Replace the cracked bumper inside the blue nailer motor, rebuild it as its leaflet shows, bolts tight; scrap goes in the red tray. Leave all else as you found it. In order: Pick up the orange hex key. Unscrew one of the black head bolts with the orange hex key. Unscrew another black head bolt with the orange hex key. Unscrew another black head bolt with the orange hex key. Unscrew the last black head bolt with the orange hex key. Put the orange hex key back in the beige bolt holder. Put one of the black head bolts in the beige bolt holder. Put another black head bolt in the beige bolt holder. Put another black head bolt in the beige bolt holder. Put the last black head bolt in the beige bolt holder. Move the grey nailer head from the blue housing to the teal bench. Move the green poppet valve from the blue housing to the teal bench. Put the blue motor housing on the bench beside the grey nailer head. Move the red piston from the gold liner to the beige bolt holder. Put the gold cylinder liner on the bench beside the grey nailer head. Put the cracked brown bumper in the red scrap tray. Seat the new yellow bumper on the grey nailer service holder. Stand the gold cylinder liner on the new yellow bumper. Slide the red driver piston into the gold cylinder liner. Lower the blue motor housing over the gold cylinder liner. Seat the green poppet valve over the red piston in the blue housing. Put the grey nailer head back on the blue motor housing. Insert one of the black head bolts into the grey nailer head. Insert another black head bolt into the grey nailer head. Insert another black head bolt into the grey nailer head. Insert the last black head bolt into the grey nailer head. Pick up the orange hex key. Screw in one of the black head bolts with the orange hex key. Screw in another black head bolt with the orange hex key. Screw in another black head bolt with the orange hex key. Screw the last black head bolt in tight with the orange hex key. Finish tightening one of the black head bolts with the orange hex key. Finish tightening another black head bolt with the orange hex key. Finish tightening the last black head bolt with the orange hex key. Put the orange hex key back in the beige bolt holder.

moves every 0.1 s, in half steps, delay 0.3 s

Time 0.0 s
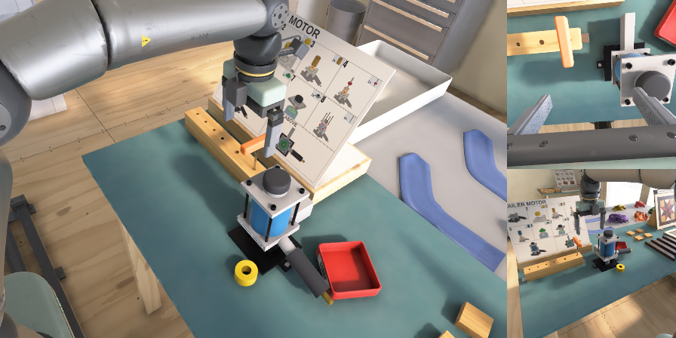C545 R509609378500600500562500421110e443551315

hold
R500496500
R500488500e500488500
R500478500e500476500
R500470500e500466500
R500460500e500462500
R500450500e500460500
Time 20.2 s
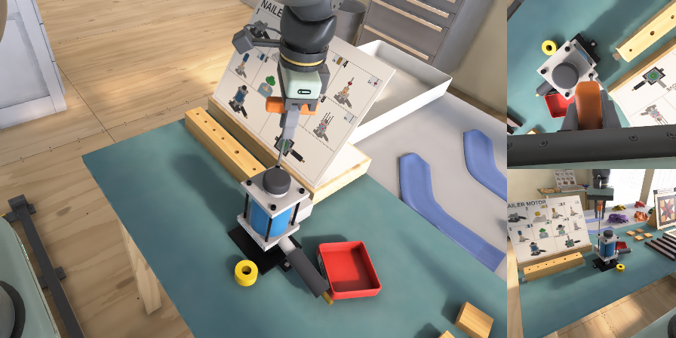C545 R525598369500600500506500600019e465508309

R498500498498616500500
R498500500500616500500
R498500500500616500500
R498500500500616500500
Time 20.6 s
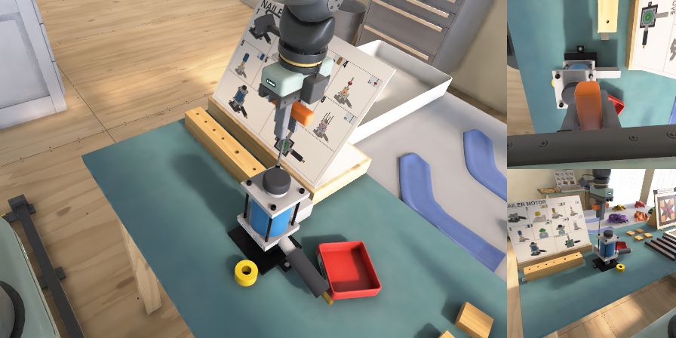C545 R524598369500600500581500558019e461507313

R498500502500616500500
R498500502500616500500
R500500500500618500500
R500500500500618500500
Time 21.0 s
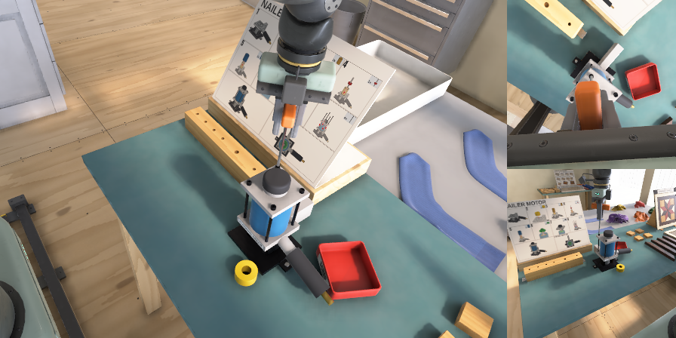C545 R524598369500600500597500474019e458506317

R498500502500616500500
R498500502500616500500
R500500502500616500500
R502500502500616500500
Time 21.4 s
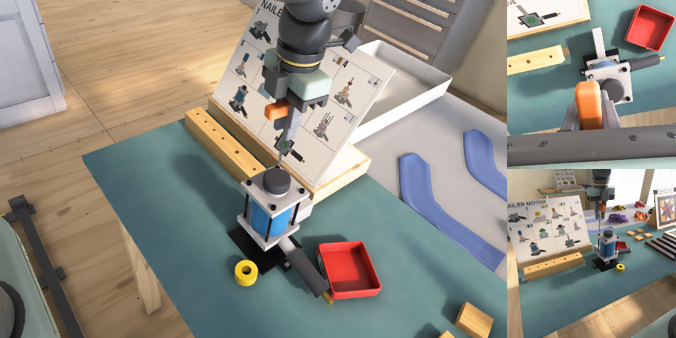C545 R524598369500600500541500409019e455506321

R502500502500616500500
R500500502500616500500
R500500500500616500500
R502500500500616500500
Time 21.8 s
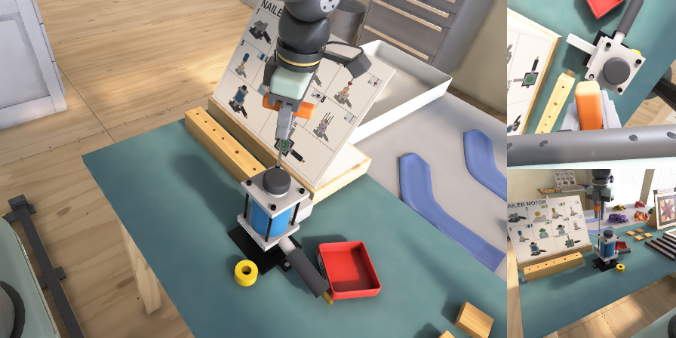C545 R524599370500600500456500410019e452507325

R502502500500608500500
R502506502500568500500
R500510500
R500506500500504500500
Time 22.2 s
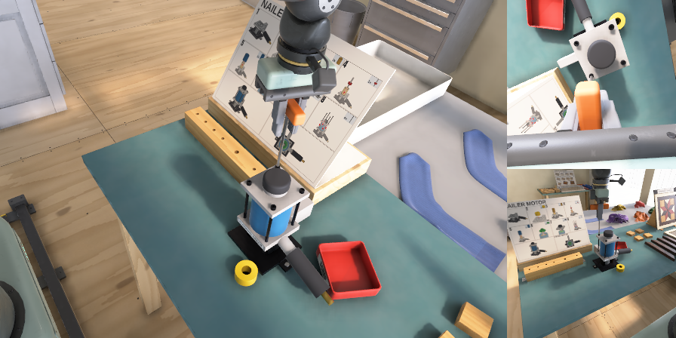C545 R524599370500600500403500477019e450507329

R500502500
hold
hold
R500502500500450500500
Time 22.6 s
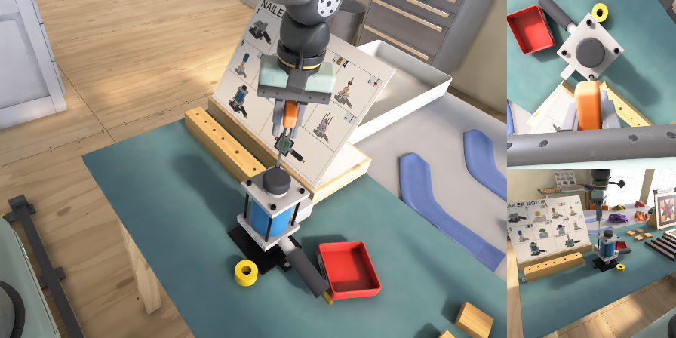C545 R524600370500600500400500508019e449508331

R498502500500402500500
R498502500500384500500
R498502498500382500500
R500502498500382500500
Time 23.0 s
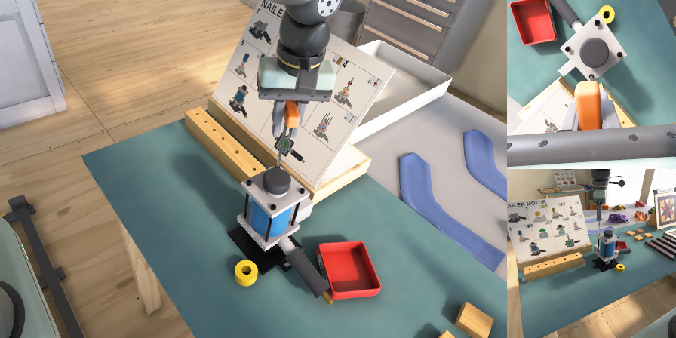C545 R524600370500600500401500483019e450508331

R500502498500382500500
R502502498500384500500
R502502498500384500500
R502502498500384500500
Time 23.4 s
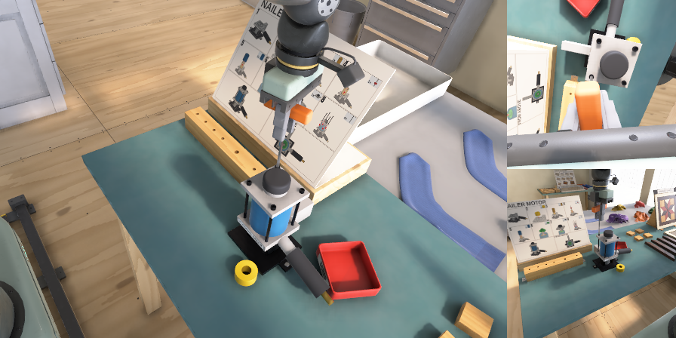C545 R523600370500600500451500413019e452507326

R502502498502384500500
R502502498502384500500
R502502500500384498500
R502502500500382498500
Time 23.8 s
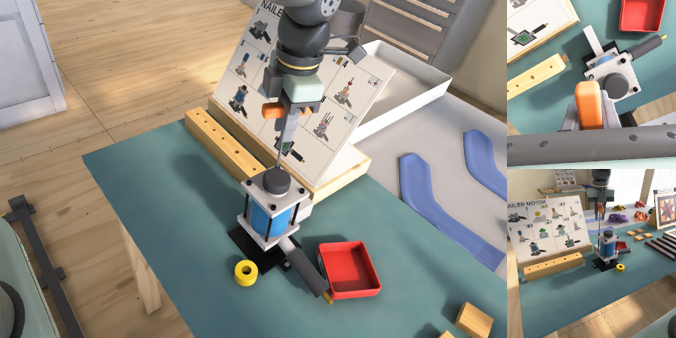C545 R523600369500600500536500407019e455506322

R504502500500382500500
R504502500502384500500
R502502502502384500500
R502502502500384500500
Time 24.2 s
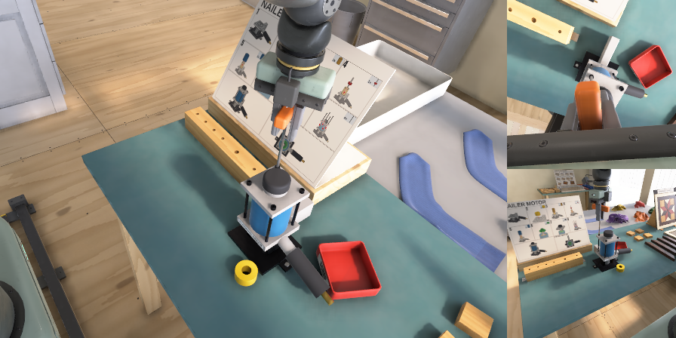C545 R524600369500600500595500469019e458506318

R502502502500384500500
R502502502502382500500
R502502502502382500500
R502502504500384500500
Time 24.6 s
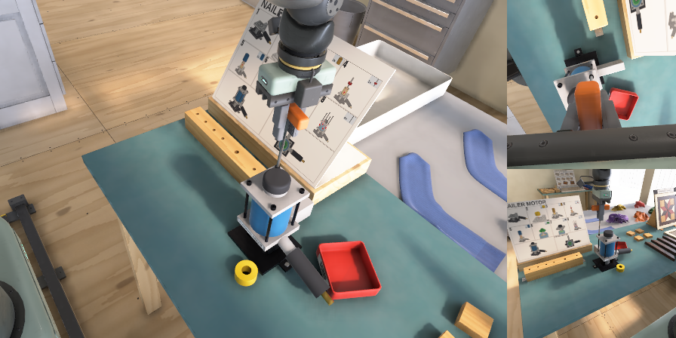C545 R524600369500600499584501554019e461507314

R500502504500384500500
R500502502502384500500
R500500502502392500500
R500494502502432500500
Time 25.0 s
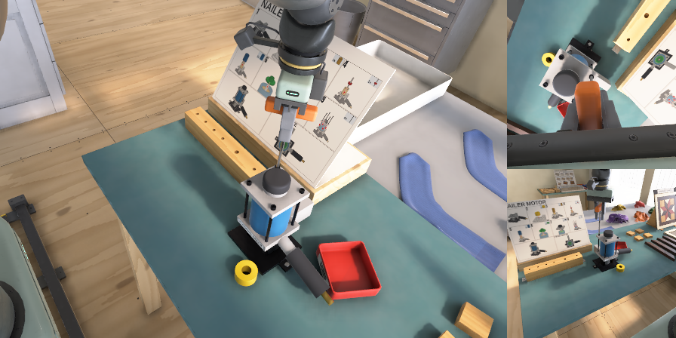C545 R525600369500600499511501599019e465508310

R500488500500484500500
R500488500500546500500
R500496498500594500500
R500500498500614500500
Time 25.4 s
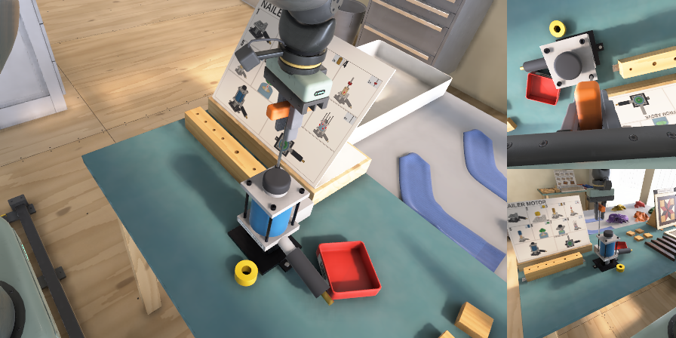C545 R524599370500600500451500587019e468509306

R500500498500616500500
R500500500500616500500
R500500498500616500500
R498500498500616500500
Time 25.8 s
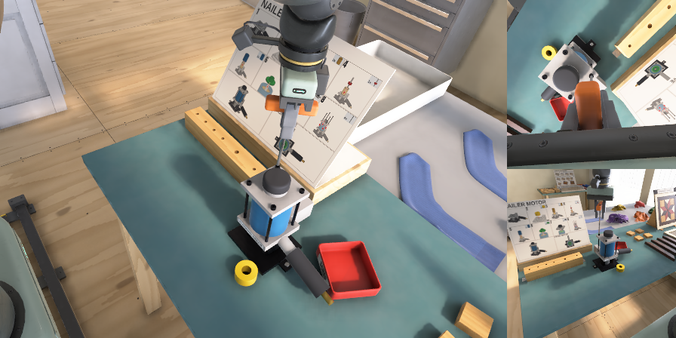C545 R524598369500600500518500598019e464508309

R498500498500616500500
R498500500500616500500
R498500500500616500500
R498500500500616500500
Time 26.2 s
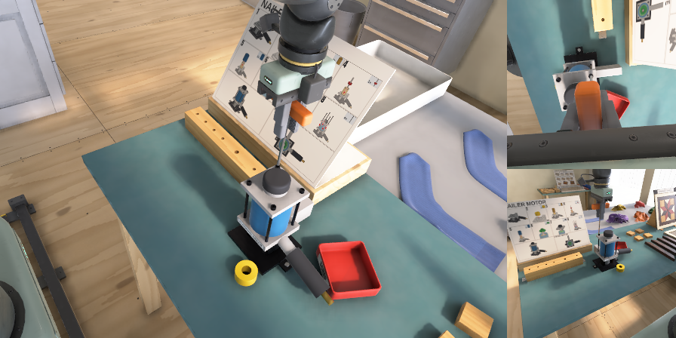C545 R524598369500600500587500549019e461507313

R498500500500616500500
R498500500500616502500
R498500502500616502500
R500500502500616500500
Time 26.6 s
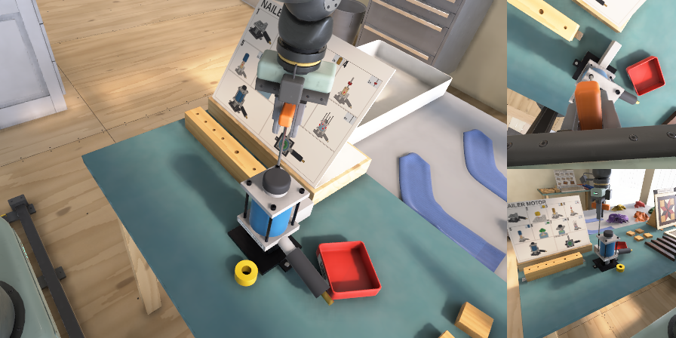C545 R524598369500600500593500464019e458506317

R500500502500616500500
R498500502500616500500
R500502502500618500500
R500502502500616500500
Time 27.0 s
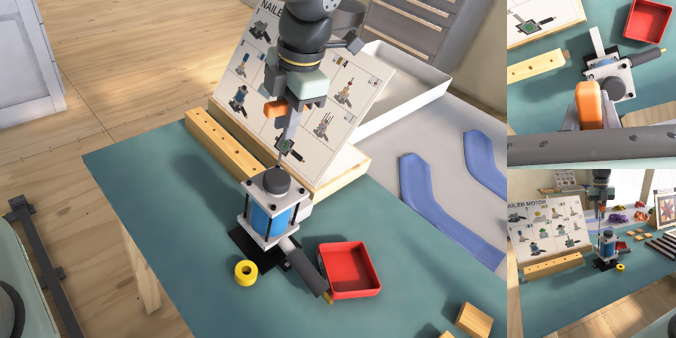C545 R524598369500600500531500405019e455506321

R502500502500616500500
R502498502500616500500
R502500502500616500500
R500500500500616500500
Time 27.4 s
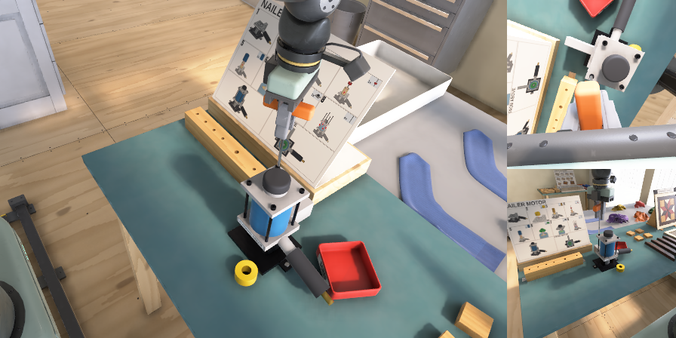C545 R524598370500600500446500416019e452506325

R500502500500608500500
R502506500500568500500
R502510500
R500506500500504500500
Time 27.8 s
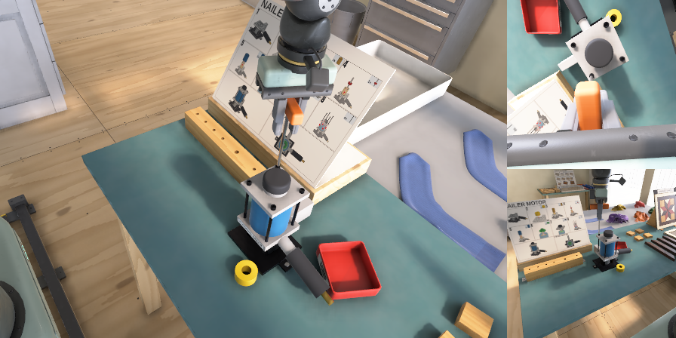C545 R524598370500600500401500487019e450507329

hold
hold
R500502500500450500500
R498502500500400500500
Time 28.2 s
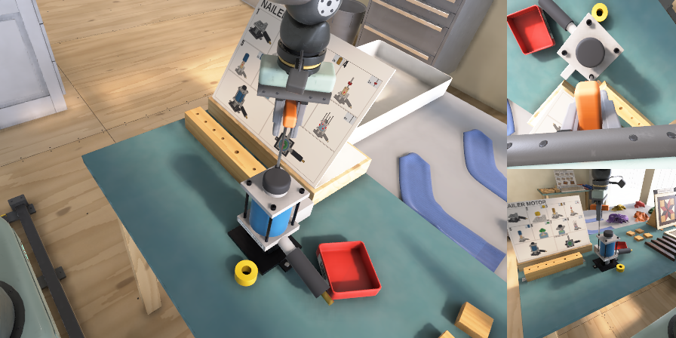C545 R524600370500600500400500508019e449508331

R498502500500384500500
R500502498500384500500
R500502498500384500500
R500502498500384500500
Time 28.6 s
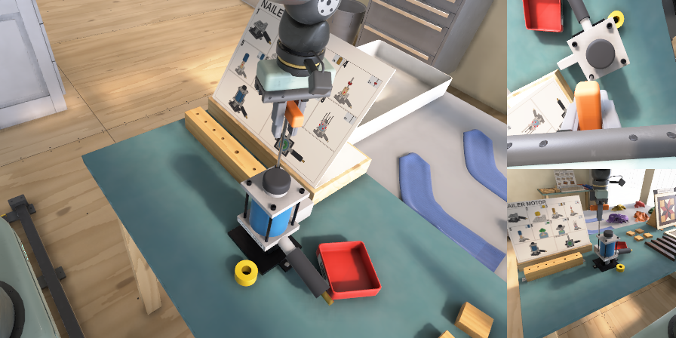C545 R524600370500600500408500461019e450507329

R500502498500384500500
R502502498500382500500
R502502498500384500500
R502502498500384498500
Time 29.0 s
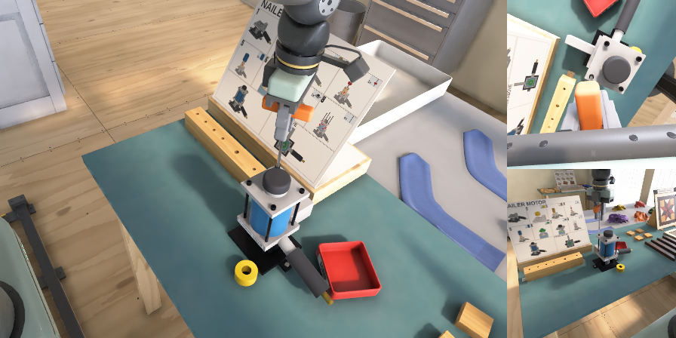C545 R523600370500600500471500404019e453507325

R502502498502384498500
R504502500500384500500
R504502500500384500500
R504502500500382500500
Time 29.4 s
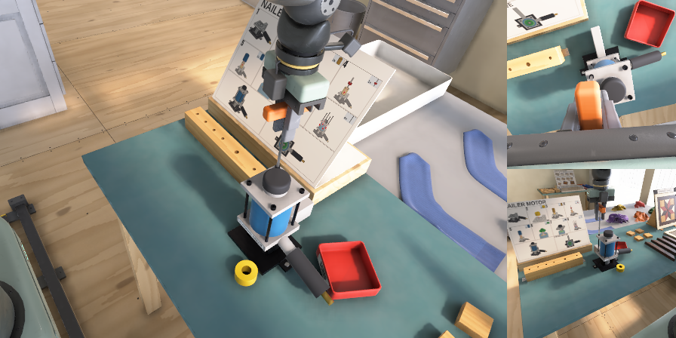C545 R523600369500600500556500417019e456506321

R502502500502382498500
R502502502502384500500
R502502502502384500500e521504475
R502502502500384500500
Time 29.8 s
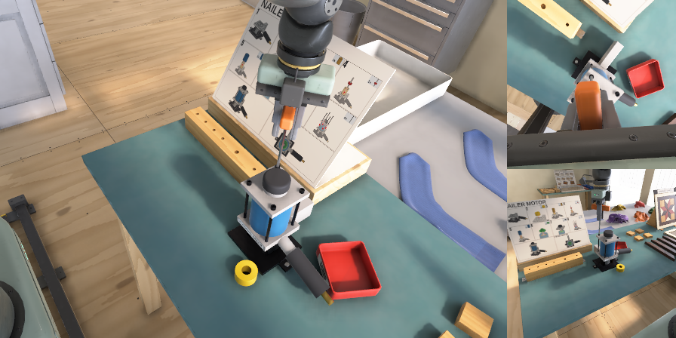C545 R524600369500600499600500491019e459507317

R502502502502384500500
R502502502502384500500
R502502504500384500500
R500502504500384500500
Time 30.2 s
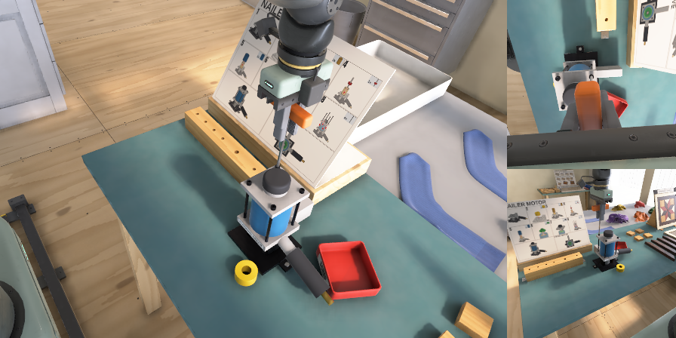C545 R524599369500600499570500571019e462507312

R500502502502384500500
R500500502502392502500
R500494502500432502500
R500488502500484500500
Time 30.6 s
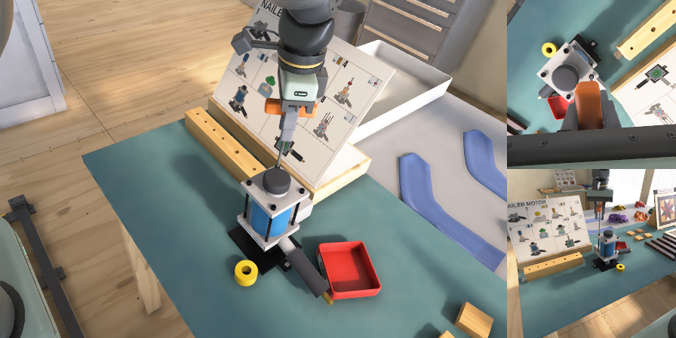C545 R524599370501600499490501599019e466509308

R500490500502546498500
R500496498500594500500
R500500498500612500500
R500500498500614500500
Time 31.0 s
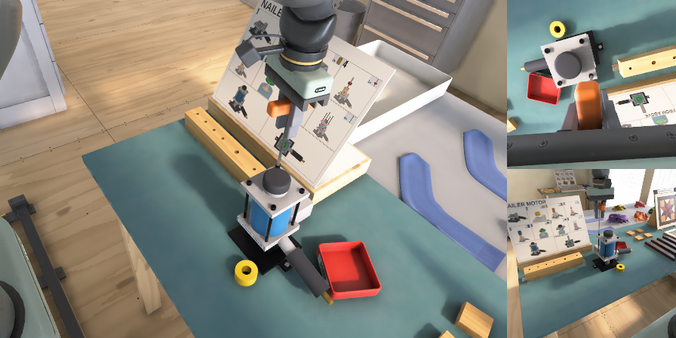C545 R524598370500600500457500590019e468509305

R500500498500616500500
R500500498500616500500
R498500498500616500500
R498500498500616500500
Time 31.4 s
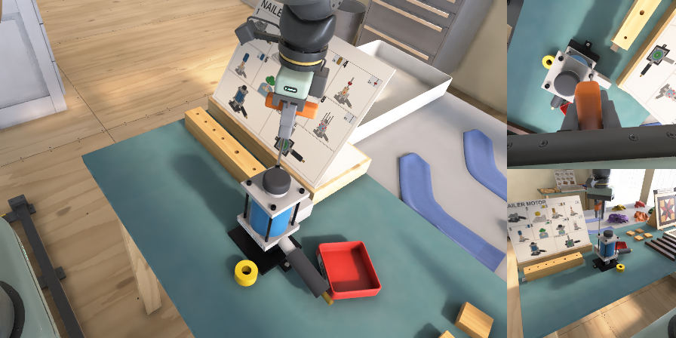C545 R524598369500600500539500592019e464508309

R498500500498616500500
R498500500500616500500
R498500500500616500500
R498500500500616500500
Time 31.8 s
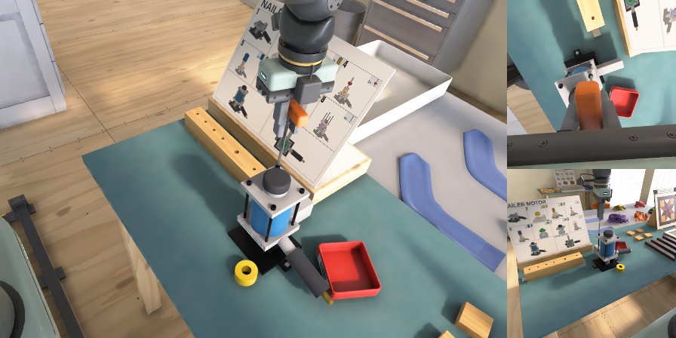C545 R524598369500600500596500529019e461507313

R498500502500616500500
R498500502500616500500
R498500500500618500500
R500500502500618500500
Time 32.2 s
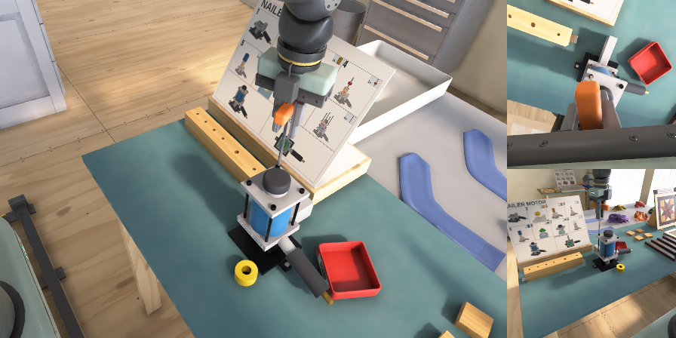C545 R524598369500600500583500444019e458506317

R500500502500616500500
R500500502500616500500
R500500502500616500500
R500500502500616500500
